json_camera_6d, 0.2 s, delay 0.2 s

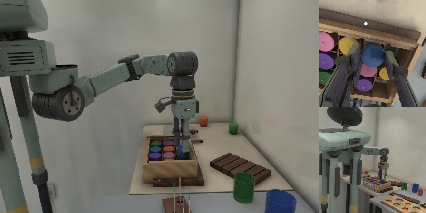R 74 115 694, 4 96 26, 21 25 -95, 37. Base. Camera 386, -4 -96 -26
{"arm": {"position": [0.074, 0.115, 0.694], "rotation": [0.977, -0.090, 0.194, 0.211, 0.249, -0.945], "gripper": 0.037}, "base": [0.000, 0.000, 0.000]}

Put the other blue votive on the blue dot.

{"arm": {"position": [0.075, 0.134, 0.700], "rotation": [0.977, -0.092, 0.194, 0.212, 0.248, -0.945], "gripper": 0.031}, "base": [0.000, 0.000, 0.000]}
